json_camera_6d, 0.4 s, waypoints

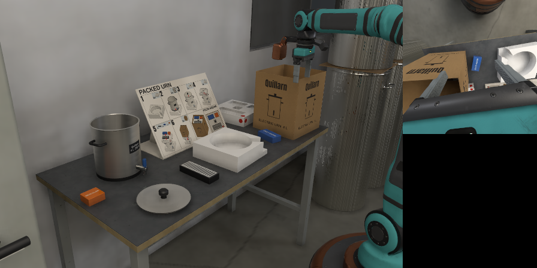R 414 -236 1485, 0 93 38, -60 30 -74, 110. Base. Camera 646, 0 -93 -38
{"arm": {"position": [0.414, -0.236, 1.485], "rotation": [0.802, 0.225, -0.553, -0.597, 0.304, -0.743], "gripper": 0.110}, "base": [0.000, 0.000, 0.000]}

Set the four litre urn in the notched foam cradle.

{"arm": {"position": [0.414, -0.249, 1.480], "rotation": [0.802, 0.225, -0.553, -0.597, 0.304, -0.743], "gripper": 0.110}, "base": [0.000, 0.000, 0.000]}
